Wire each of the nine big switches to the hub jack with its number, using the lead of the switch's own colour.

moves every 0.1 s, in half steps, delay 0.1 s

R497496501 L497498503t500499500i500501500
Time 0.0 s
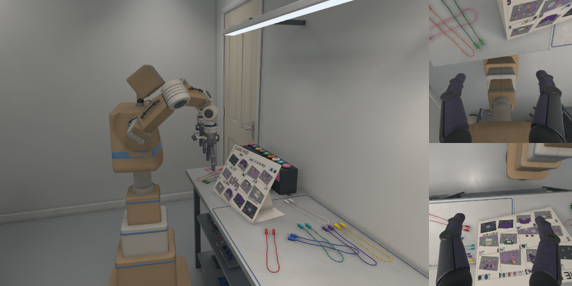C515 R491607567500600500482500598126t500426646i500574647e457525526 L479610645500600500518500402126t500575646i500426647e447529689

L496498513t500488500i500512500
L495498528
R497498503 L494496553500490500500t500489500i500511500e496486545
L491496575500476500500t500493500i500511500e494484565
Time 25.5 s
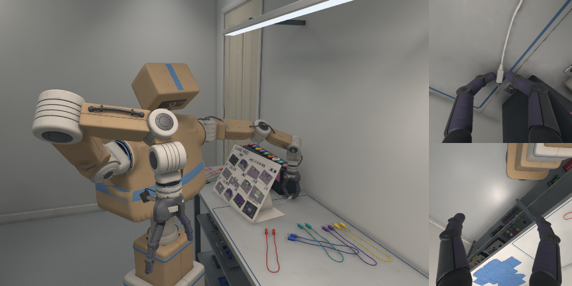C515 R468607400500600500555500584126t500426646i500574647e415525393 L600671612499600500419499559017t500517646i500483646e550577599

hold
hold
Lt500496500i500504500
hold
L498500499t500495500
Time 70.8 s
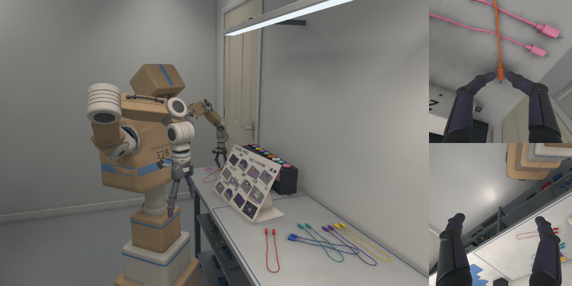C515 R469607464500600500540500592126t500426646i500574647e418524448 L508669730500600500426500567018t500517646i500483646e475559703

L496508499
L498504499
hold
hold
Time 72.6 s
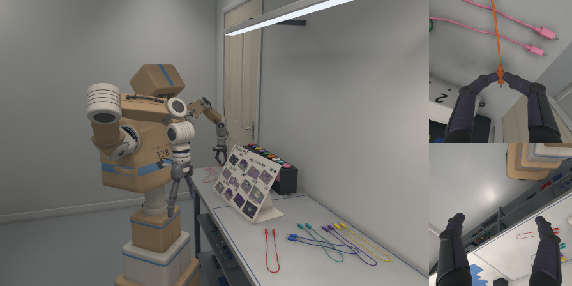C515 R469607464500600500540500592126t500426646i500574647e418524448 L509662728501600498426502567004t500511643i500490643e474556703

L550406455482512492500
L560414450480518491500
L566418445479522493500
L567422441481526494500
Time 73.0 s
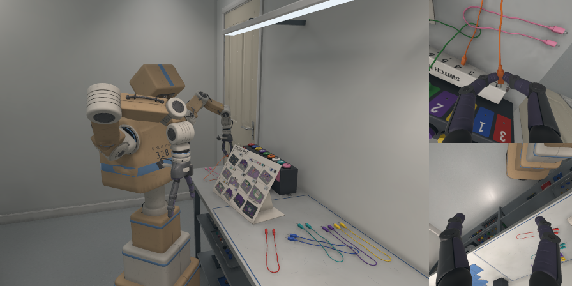C515 R469607464500600500540500592126t500426646i500574647e418524448 L521642718506599486434515573004t500511643i500490643e472548701

L569426436485528495500
L567440427492526498500
L568454419500526500500
L564472411506526500500
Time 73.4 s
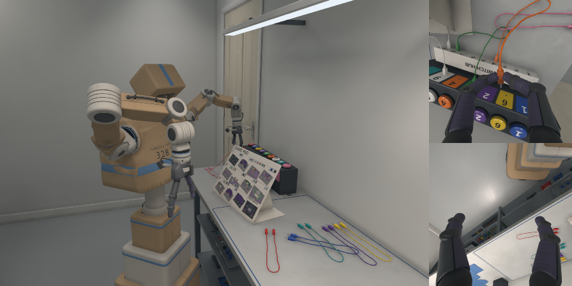C515 R469607464500600500540500592126t500426646i500574647e418524448 L537628703504597477450522584004t500511643i500490643e483544696

L557494405513524500500
L555514400517520499500
L552532403519518500500
L549548419518514497500
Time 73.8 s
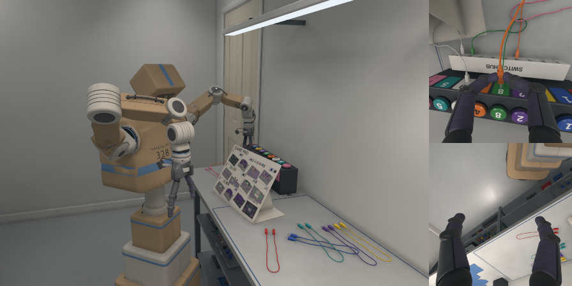C515 R469607464500600500540500592126t500426646i500574647e418524448 L550629682499599488465511593004t500511643i500490643e495540687

L543562438516510497500
L534570467509504497500
L527572488505502497500
L525550502503500497500
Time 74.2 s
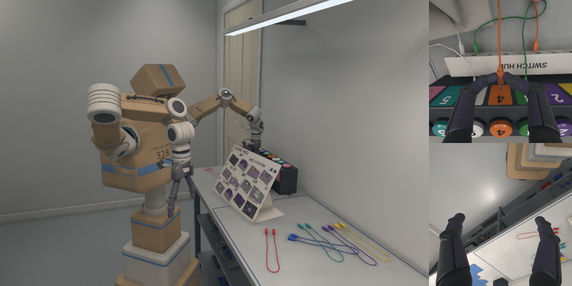C515 R469608464500600500540500592126t500426646i500574647e417524448 L559643671499600499472501596004t500511643i500490643e509543676

L523522507
L513504504
hold
hold
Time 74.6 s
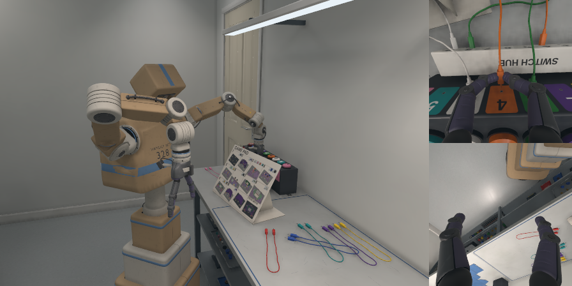C515 R469607464500600500540500592126t500426646i500574647e417524448 L563649672499600500471500596004t500511643i500490643e514548672

hold
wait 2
L499496502
L503496503
L506498502
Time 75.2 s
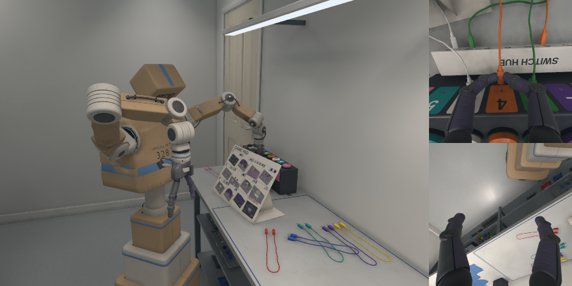C515 R469607464500600500540500592126t500426646i500574647e417524448 L563649672500600500471500596004t500511643i500490643e514548672

L508496502
L508496502
L508496502
L508496502
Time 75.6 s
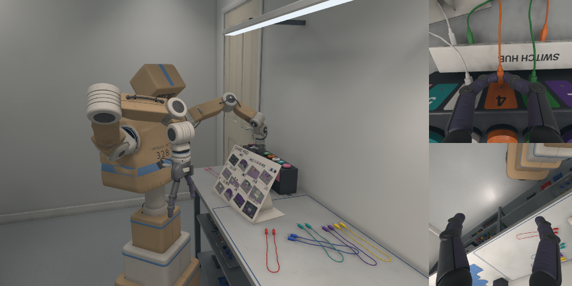C515 R469607464500600500540500592126t500426646i500574647e417524448 L565649673500600500471500596004t500511643i500490643e515549671

L508496502
L510496503
L510496503
L511496504
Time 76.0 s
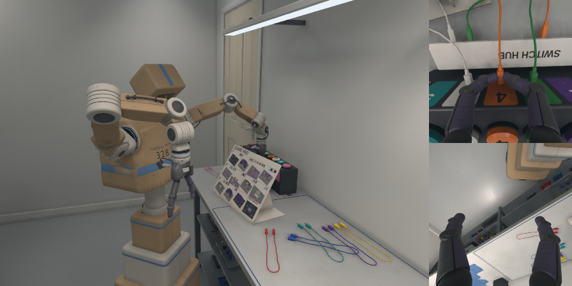C515 R469607464500600500540500592126t500426646i500574647e417524448 L567649674499600500471500596004t500511643i500490643e517550669

L515496505
L515498505
L515498505
L519496506
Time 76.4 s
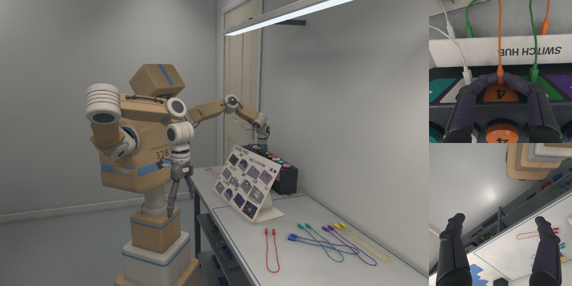C515 R468608464500600500540500592126t500426646i500574647e418524448 L568649674499600499471500596004t500511643i500490644e518552667

L521496507
hold
L501500503500500500500
L501498503501500498500
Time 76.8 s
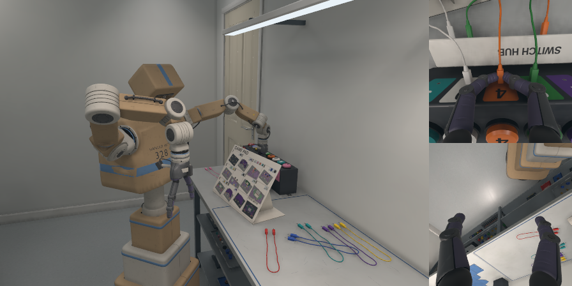C515 R468608464500600500540500592126t500426646i500574647e418524448 L569649674498600499471500596004t500511643i500490644e519553666

hold
hold
hold
hold
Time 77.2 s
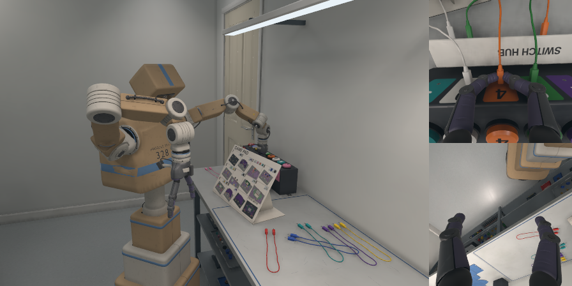C515 R468608464500600500540500592126t500426646i500574647e418524448 L568649674498600500471500596004t500511643i500490644e518552667

L502496501499500496500t500471482i500541470
L499494502t500487494i500520490
L495482503501500498500t500501500i500500501
L487466507t500503500i500498500
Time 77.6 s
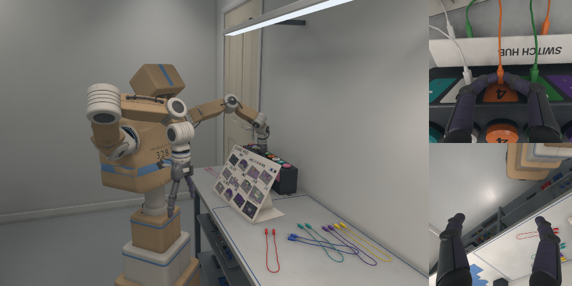C515 R469608464500600500540500592126t500426646i500574647e418524448 L568649674500600499471501596004t500511643i500490644e517551668

L477450512500496500500t500504500i500498499
L465444516500490500500t500501501i500498500
L449450530502480501500t500501501i500497501
L431460545502470501500t500502502i500497502
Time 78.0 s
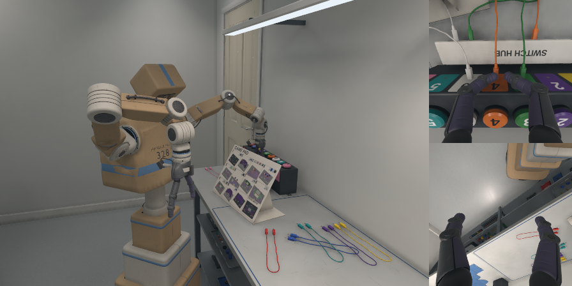C515 R469607464500600500540500592126t500426646i500574647e417524448 L564640676500600500468501595010t500514644i500488644e512544673

L416478559501458503500t500503502i500496502
L405496567503444503500t500503501
L405508568503438503500e428520563
L410514566503436503500t500501500e433510546
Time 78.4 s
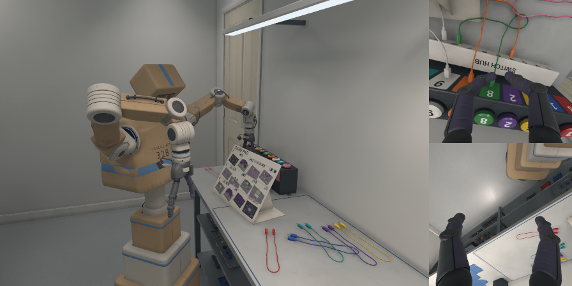C515 R469607464500600500540500592126t500426646i500574647e417524448 L547635689500600501440499580015t500516646i500484646e496544689

L411516564503432503500e437500534
L411514564501430503500
L410514566502430501500
L407516567502430501500
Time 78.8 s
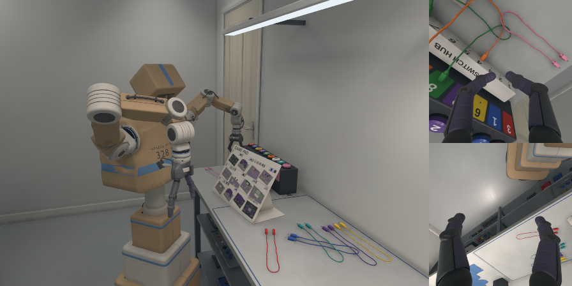C515 R469607464500600500540500592126t500426646i500574647e418524448 L529639703499600501408498540017t500517646i500484646e481544697

L407516567503432499500
L407516567503436499500
L405520568501442498500
L407528569503450499500
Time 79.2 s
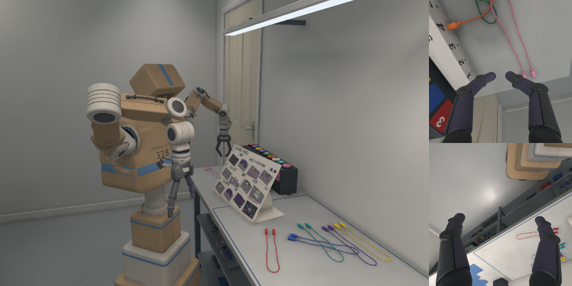C515 R469607464500600500540500592126t500426646i500574647e418524448 L509643718499600501400499490017t500517646i500484646e467542700

L421536559503464499500
L435542547502476501500
L457538530502486501500
L479526512
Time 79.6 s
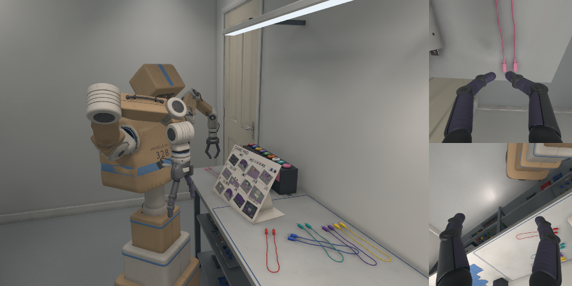C515 R469607464500600500540500592126t500426646i500574647e418524448 L492652731500600501408500461017t500517646i500484646e459545702

L490512505
L496500501
hold
hold
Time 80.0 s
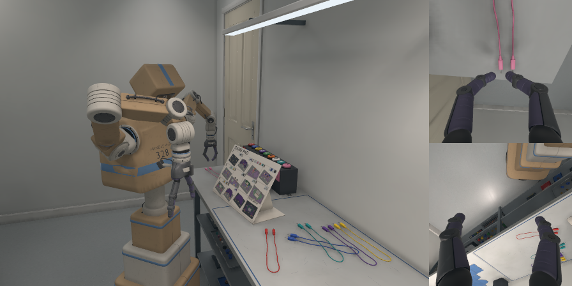C515 R469607464500600500540500592126t500426646i500574647e418524448 L489656733499600502409500459017t500517646i500484646e459547703

L496508499
L498522499498500499500
L498532499
L497538501498498499500
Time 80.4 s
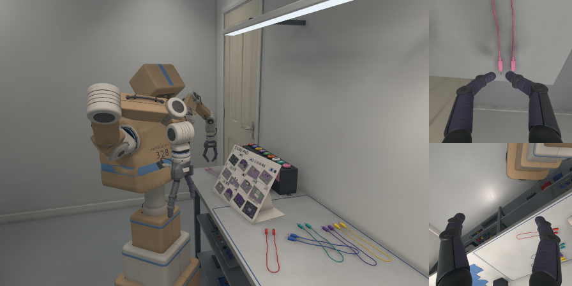C515 R469607464500600500540500592126t500426646i500574647e418524448 L489660733500600501409500459017t500517646i500484646e460551704

L498542499
L498540499
L496530499
L496520499
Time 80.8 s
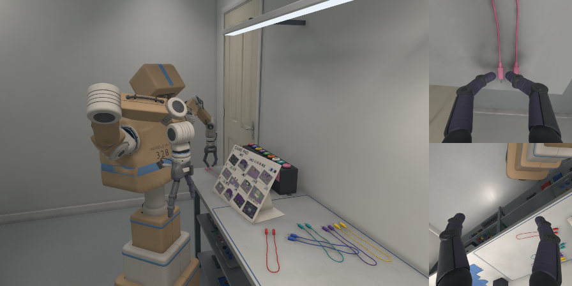C515 R469607464500600500540500592126t500426646i500574647e418524448 L489668733500600500409500459017t500517646i500484646e463556705

L496512499
L498506499
Lt500496501i500504501
hold
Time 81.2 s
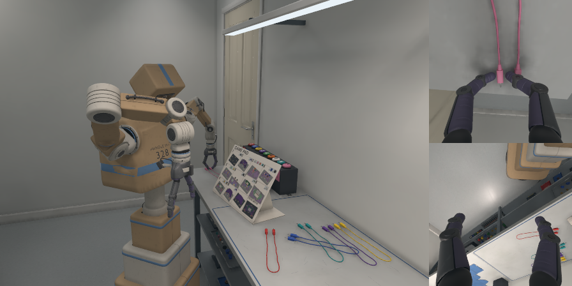C515 R469607464500600500540500592126t500426646i500574647e418524448 L489671733500600501409500458017t500517645i500484646e464558705

Lt500496500
Lt500499499i500502499
Lt500484493i500523489
Lt500473485i500538476
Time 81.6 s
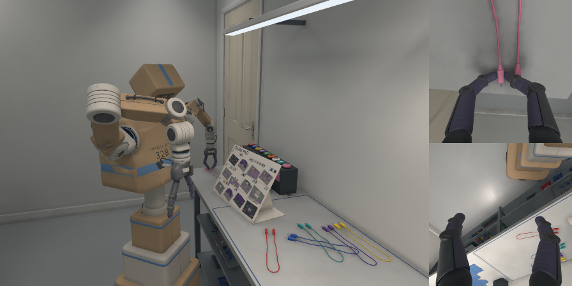C515 R469608464500600500540500592126t500426646i500574647e418524448 L489671733500600501409500458010t500514646i500487646e464558705

Lt500464475i500547460
Lt500465476i500546461
Lt500466478i500545463
Lt500467478
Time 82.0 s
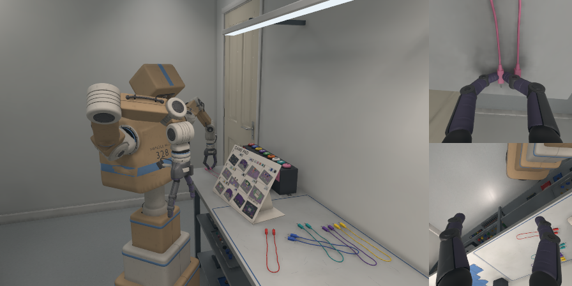C515 R469607464500600500540500592126t500426646i500574647e418524448 L489671733500600501409500458004t500511644i500490645e464558705

hold
L501498498
L502482494
L504460489501500498500
L512434476506502494500
L518416462512506489500
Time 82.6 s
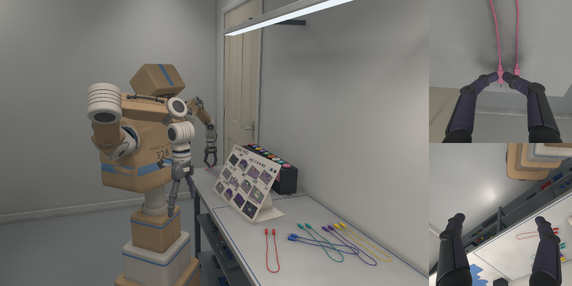C515 R469607465500600500540500592126t500426646i500574647e418524448 L491664730502600503409503459004t500511644i500490645e460552704

L529418440518520483500
L539434424522534478500
L544452413521546473500
L545470411517554472500
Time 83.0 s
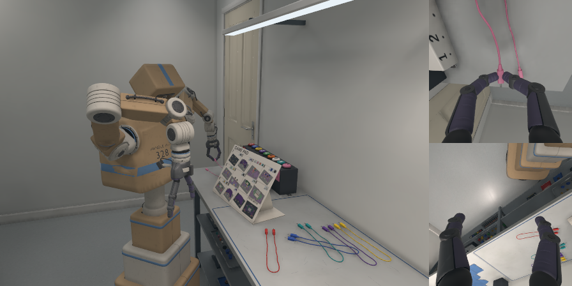C515 R468607464500600500540500592126t500426646i500574647e418524448 L498650718516598515404519478004t500511644i500490645e451542701

L549482413512562475500
L552488416507566479500
L557492419502570486500
L561494421499576496500
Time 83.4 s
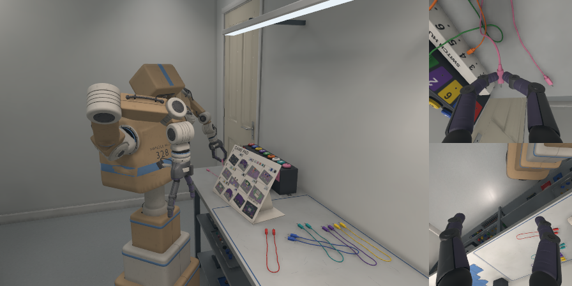C515 R468607464500600500540500592126t500426646i500574647e418524448 L510647699539592509410536526004t500511644i500490645e445541700

L563498421500576506500e561520513
L564500424501574515500
L568502425505572523500
L568506425512566527500
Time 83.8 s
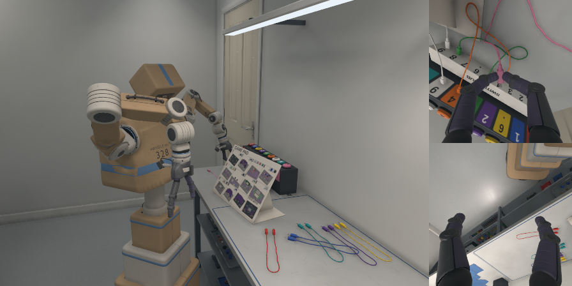C515 R469607464500600500540500592126t500426646i500574647e418524448 L525647681531594488437530572004t500511644i500490645e458545702

L563512428515556526500
L557520434516542522500
L542528446515528517500
L529534463513518512500
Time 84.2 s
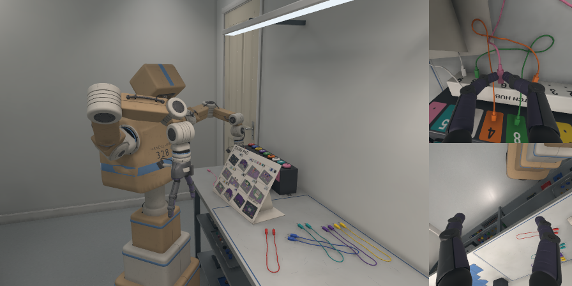C515 R469608464500600500540500592126t500426646i500574647e418524448 L538651666509599490465512593004t500511644i500490645e486563699

L522544469512512510500e570564453
L520558475512504508500e559544452
L522558484511502506500e547530458
L515544492e530518472
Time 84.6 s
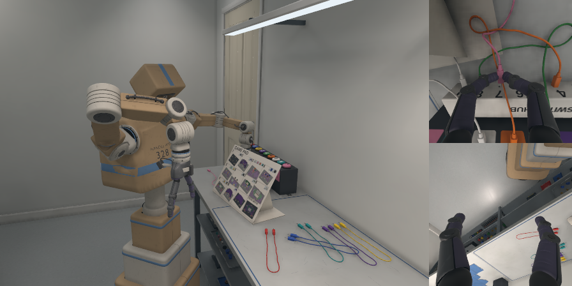C515 R469607464500600500540500592126t500426646i500574647e417524448 L543663660500600498472502596004t500511644i500490645e500578690

L509522497e516510484
L502506501e506504494
L498500499
hold
